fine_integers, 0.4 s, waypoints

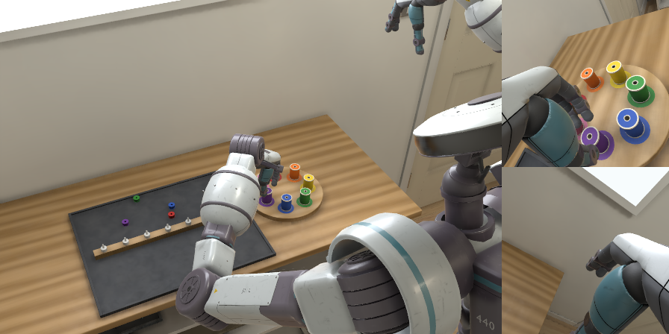R 695 -401 531, 0 0 -100, 99 -14 0, 119, tips 21 -14 152, 30 130 154, 6 130 155. L 764 -6 86, 0 1 -100, -61 79 0, 37, tips 21 -29 153, 34 -87 155, 9 -87 155. Camera -356 694 1272, 66 -38 -64, -49 -87 1
69485,-40076,53109,23687,20607,19,11900,2132,-1359,15191,2992,12958,15361,576,13025,15452,76424,-616,8564,-10136,29706,85,3705,2100,-2949,15269,3351,-8677,15484,885,-8712,15451

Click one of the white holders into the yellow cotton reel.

69477,-40062,53083,23687,20608,18,11900,2125,-1353,15192,2996,12954,15362,572,13023,15453,76375,-605,10493,-10155,29729,99,3731,2115,-2920,15272,3348,-8687,15482,880,-8719,15458
